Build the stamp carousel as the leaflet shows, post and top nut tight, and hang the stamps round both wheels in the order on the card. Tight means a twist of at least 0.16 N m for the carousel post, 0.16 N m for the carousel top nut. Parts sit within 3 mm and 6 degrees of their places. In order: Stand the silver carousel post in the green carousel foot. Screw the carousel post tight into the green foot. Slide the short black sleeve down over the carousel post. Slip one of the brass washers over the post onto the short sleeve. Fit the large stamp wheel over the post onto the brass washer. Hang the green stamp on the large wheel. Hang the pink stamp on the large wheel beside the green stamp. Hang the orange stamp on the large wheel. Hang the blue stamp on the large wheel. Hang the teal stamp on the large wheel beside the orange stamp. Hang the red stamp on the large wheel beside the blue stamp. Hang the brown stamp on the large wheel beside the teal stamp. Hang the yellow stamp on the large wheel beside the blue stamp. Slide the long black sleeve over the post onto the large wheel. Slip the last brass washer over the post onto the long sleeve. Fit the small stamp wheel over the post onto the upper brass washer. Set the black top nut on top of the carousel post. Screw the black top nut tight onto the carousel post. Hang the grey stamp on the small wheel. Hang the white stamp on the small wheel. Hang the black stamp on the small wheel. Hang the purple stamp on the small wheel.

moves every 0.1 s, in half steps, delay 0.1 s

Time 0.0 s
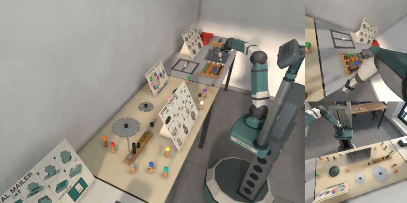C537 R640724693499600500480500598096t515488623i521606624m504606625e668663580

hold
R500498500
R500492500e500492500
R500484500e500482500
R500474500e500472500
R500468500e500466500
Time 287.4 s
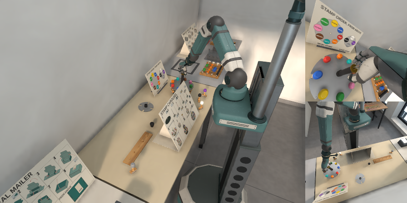C537 R562734653508600504457499590039t515520624i524574625m507575625e590609579

hold
R500492500
R500482500
R498466498
R496456498t500498500i500502500m500501500
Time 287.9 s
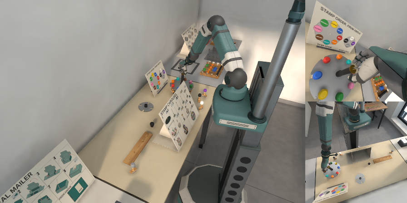C537 R561731653507600504457499590039t515520624i524574625m507575625e590607577

R486452491500498500500
R471456482498494500500
R448476467498490502500
R424504452498486502500
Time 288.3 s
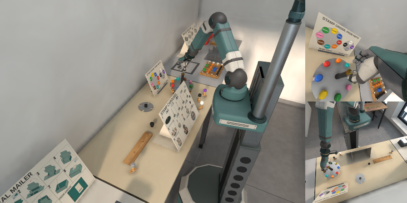C537 R556723649507600504454500589042t515518624i524575625m507576625e589602572

R407532439498482502500
R397550434498482504500
R393564432498482504500
R391570432498480504500
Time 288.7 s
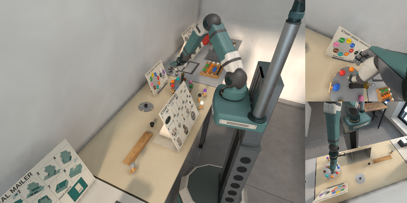C537 R536732637505600503443500582043t515518624i524575625m507576625e579606571

R391572432498480504500
R391574432498480504500
R395576432498482504500
R395578432498482504500
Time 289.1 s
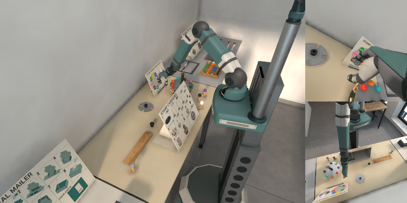C537 R515747623503600502432500573043t515518624i524575625m507576625e564618570

R397578432498482504500
R399578435498482502500
R409572441498484502500
R421562448498488504500
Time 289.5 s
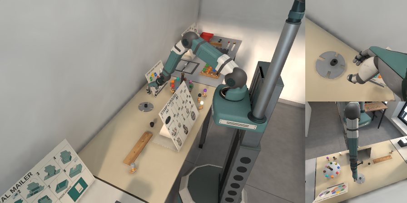C537 R495763611502600501423501564043t515518624i524575625m507576625e551633567

R442544463498492504500
R463526476500494502500
R483512489
hold
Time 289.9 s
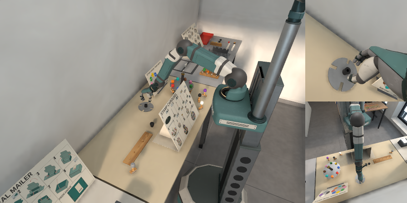C537 R487769605500600500420500561043t515518624i524575625m507576625e546640565

hold
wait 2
R500506500
R500514500
R500526500
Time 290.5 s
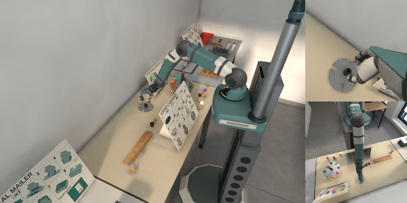C537 R487770605500600500421500561043t515518624i524575625m507576625e546641565

R500536502
R500538500
R500534500t500505500i500495500m500496500
R500522500
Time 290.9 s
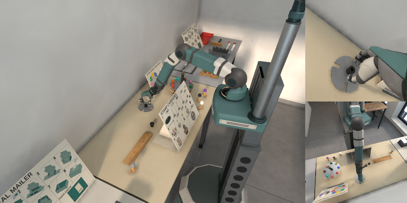C537 R487777605500600500421500561042t515518624i524575625m507575625e545648565

R502514500t500505500i500495500m500496500
R500506502t500504500i500495500m500496500
Rt500504500i500495500m500496500
R500500498t500504500i500495500m500496500
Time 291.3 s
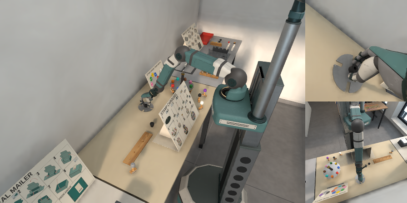C537 R487780606500600500421500561030t515524624i524568625m507570625e545650566

Rt500504500i500495500m500496500
Rt500504500i500495500m500496500
Rt500504500i500495500m500496500
Rt500502500i500499500m500499500
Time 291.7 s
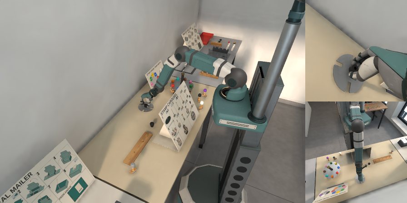C537 R487780605500600500421500561021t515528625i524563626m507565625e545649565

Rt501509498i499497499m499497499
Rt501515495i498494497m499494497
Rt502518494i498492497m499493497
R500500502t502518494i499490497m500491497
hold
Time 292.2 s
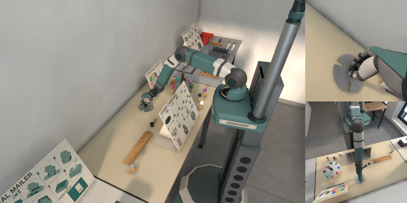C537 R487780605500600500421500561019t515530624i523563625m506565625e545649566

hold
R500500498t501518494
Rm499491496
hold
R500498500
R500492500
R500482500
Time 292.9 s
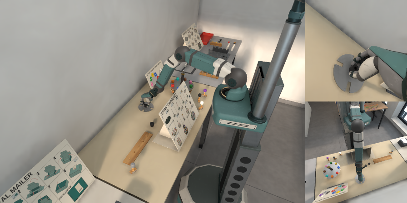C537 R487780605500600500421500561018t515530624i524561625m506565625e545649565

R502466502
R504450504500502500500
R517432511500504500500
R533418520500508500500
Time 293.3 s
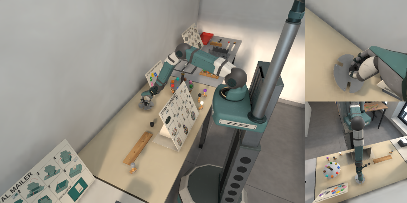C537 R487772606500600500421500561018t515530624i524562625m506565625e547640565

R552408535500512500500
R568406544500514500500
R579406552500516498500
R587406557498520498500
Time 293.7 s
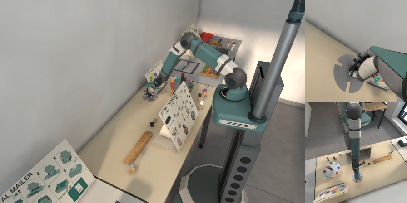C537 R499754613499600500426499568018t515530624i524562625m506565625e557622567

R593408561498522498500
R595410563500522500500
R597414563500522498500
R599418563500522498500
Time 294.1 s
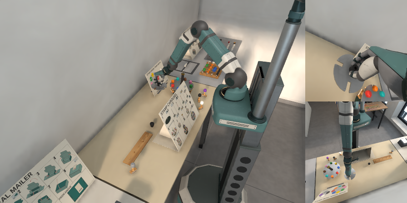C537 R517735625499600500437499578018t515530624i524562625m506565625e571608567

R603420566500522498500
R605422568500524498500
R608430570500524500500
R606440570500524500500
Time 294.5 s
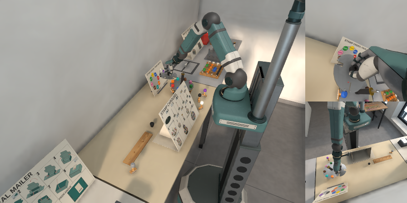C537 R537719637499600500451500587018t515530624i524562625m506565625e584598565

R603458568500522498500
R593478561500520498500
R576504548500516500500
R554520535500512500500
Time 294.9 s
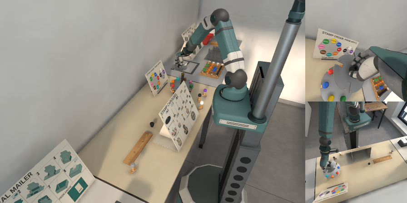C537 R556712650500600500464500593018t515530624i524562625m506565625e592597567

R533524520
R517520511t500518495i498490497
hold
R504504500500500500500
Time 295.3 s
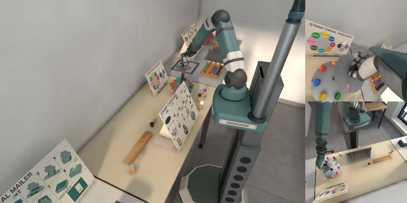C537 R561717653500600500468500595018t514530624i524561625m506565625e593599571

hold
hold
Rt503519494
hold
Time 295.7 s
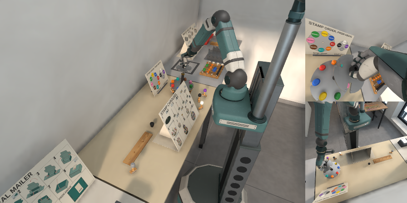C537 R562717653500600500468500595018t514530624i524561625m506565625e593599571

R498498500
hold
hold
hold
R500504500
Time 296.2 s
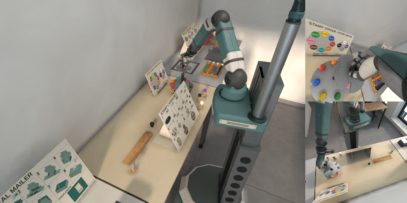C537 R561717653500600500468500595018t514530624i524561625m506564625e593599571

R500510500500502502500
R498516500
R498520498
R500522500
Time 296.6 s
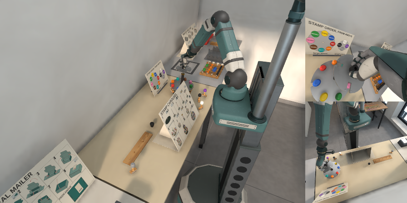C537 R561720653499600500469500595018t514530624i524561625m506564625e593601572

R500520500
R500516500
R500514498
R500510500
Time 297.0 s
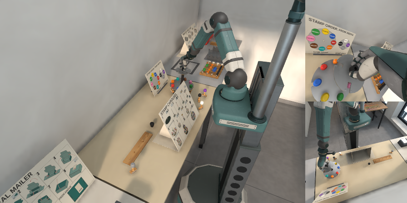C537 R561724653499600500469500595018t514530624i524561625m506564625e592603574

hold
R500502500
hold
R502500500
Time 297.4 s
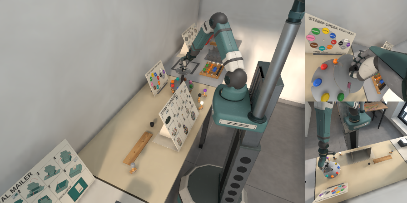C537 R561724653499600500469500595018t514530624i524561625m506564625e592604574

hold
hold
hold
R500506500
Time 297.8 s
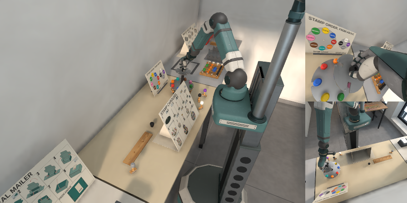C537 R561724653499600500469500595018t514530624i524561625m506564625e592604574

R500514500
R502524500
R502526500
R500520500
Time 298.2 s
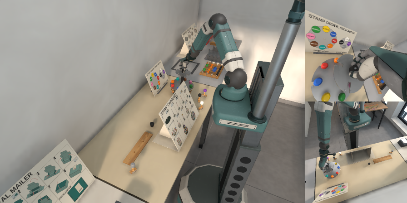C537 R561729653499600500469500595018t515530624i524561625m506564625e591606576

R500510500
R502504500
hold
hold
Rt501515496i498492498m500493498
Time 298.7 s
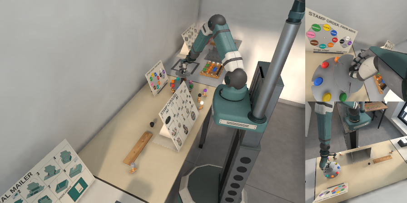C537 R561730653499600500469500595020t515529625i524562626m506565625e591607577

Rt500505499i499497499m500498499
Rt500499500i500501500m500501500
Rt500497500i500503500m500503500
Rt500495500i500505500m500505500
Rt500490500i500512500m500511500
Rt500493500m500506501
R498500500i499506500
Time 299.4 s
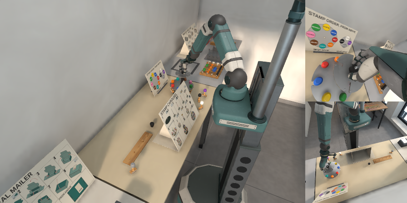C537 R562730653499600500469500595038t515520625i525573626m506574625e591607577

hold
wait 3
R500492500
R500482498
R500464496
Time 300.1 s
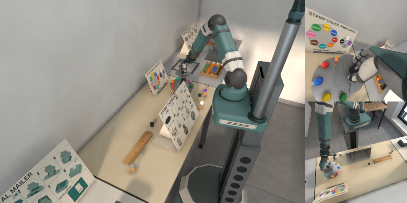C537 R561729653499600500469500595039t515520625i523574626m506574626e591606576

R500452492498502502500t501496500i500504500m501504500
R495444478494506504500
R488446457488512507500
R476462431475524515500t500499500
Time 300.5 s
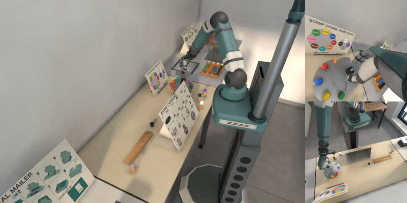C537 R561720650497600497472502596046t515516625i524577626m507577626e593598569

R461480410465538520500
R445504399457548522500
R435522396453554518500
R429538396449558511500
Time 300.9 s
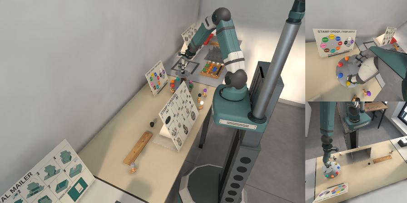C537 R552717631480595476497524597047t515516625i524578626m507578626e589594563

R425544398452560505500
R423548400456560500500
R423552402460558492500
R423554402463556486500
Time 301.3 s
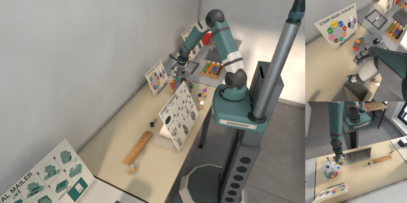C537 R536725610463583459534553577047t515516625i524578626m507578626e578598562

R425556404469556480500
R427556406473556475500
R429558406480554469500
R429560406486554463500
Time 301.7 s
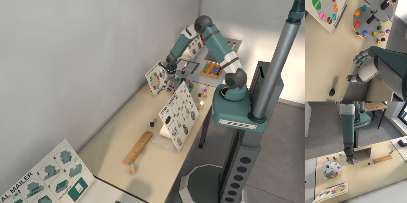C537 R519738587459581458571557540047t515516625i524578626m507578626e562608559

R429562406492552460500
R431564406498550456500
R435566408507548452500
R443570409513546451500
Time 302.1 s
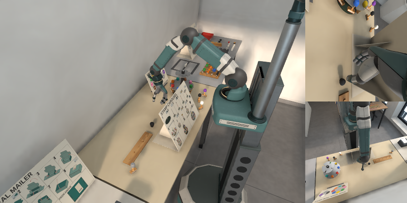C537 R506750570470590468593535513047t515516625i524578626m507578626e543626551

R453570413519542453500
R472564426522534461500
R489552445519524473500
R502534470513514485500
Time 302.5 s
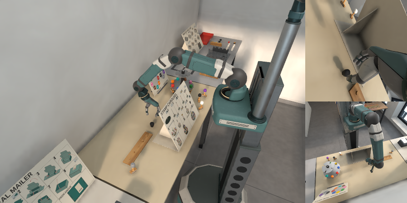C537 R499765552495599487599503487047t515516625i524578626m507578626e532648540

R507518488506508492500
R506508498
R502502500
hold
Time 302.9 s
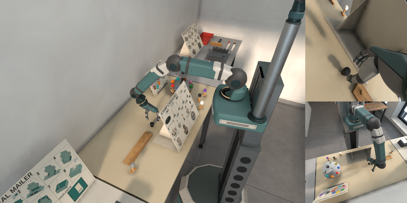C537 R500768550498600490599500484047t515516625i524578626m507578626e531651538

hold
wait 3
R500500502
hold
hold
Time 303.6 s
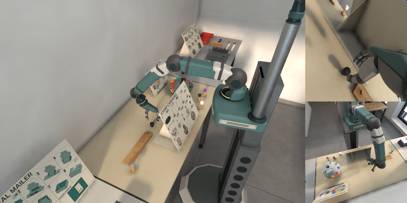C537 R500767551498600490599500484047t515516625i524578626m507578626e531651539

hold
R500506502
R500514502
R500528500
R500536498
